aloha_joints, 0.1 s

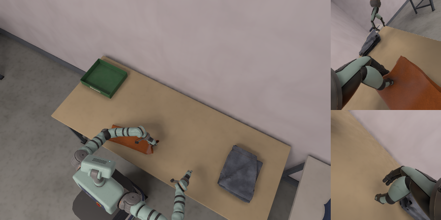R joints 65 109 -76 122 62 -34 68, 475 -415 938, 14 1 -99, 99 1 14, 36, tips 13 15 105, 17 63 105, 4 63 105. L joints 64 23 -41 88 90 -83 7, 516 -54 904, 3 -7 -100, -24 97 -8, 1, tips 12 -28 104, 18 -42 105, 6 -42 106. Torso joints 217. Base. Camera 94 -457 2741, 36 25 -90, 60 -80 2
[1.114, 0.397, -0.711, 1.536, 1.579, -1.452, 0.116, 0.01, 0.012, -0.028, 0.104, 0.018, -0.042, 0.105, 0.006, -0.042, 0.106, 1.137, 1.901, -1.324, 2.124, 1.082, -0.593, 1.188, 0.45, 0.013, 0.015, 0.105, 0.017, 0.063, 0.105, 0.004, 0.063, 0.105, 0.217, 0.000, 0.000, 0.000]

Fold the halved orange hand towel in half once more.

[1.089, 0.464, -0.675, 1.625, 1.627, -1.460, 0.138, 0.00, 0.016, -0.059, 0.089, 0.015, -0.020, 0.094, 0.004, -0.032, 0.100, 1.137, 1.901, -1.324, 2.124, 1.081, -0.593, 1.189, 0.46, 0.013, 0.015, 0.105, 0.018, 0.064, 0.105, 0.004, 0.063, 0.105, 0.217, 0.000, 0.000, 0.000]
